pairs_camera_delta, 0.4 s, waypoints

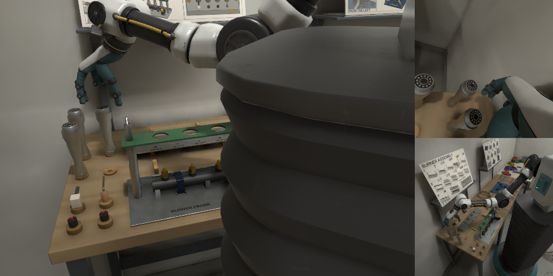R -268 -97 750, 2 90 44, -95 -12 28, 86, tips 15 -3 124, 24 96 126, 6 99 125, -10 40 66, -21 39 60. Base. Camera 393, -2 -90 -44

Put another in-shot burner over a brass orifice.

position x=+1 y=+32 z=+15 rotation rx=+0.0 ry=-0.1 rz=+0.0 grip=-27 thumb thumb_x=+0 thumb_y=+14 thumb_z=+0 index index_x=+0 index_y=-12 index_z=+0 middle middle_x=+0 middle_y=-15 middle_z=+0 little little_x=+0 little_y=+0 little_z=+0 | base forward=+0 left=+0 turn_left=+0.0
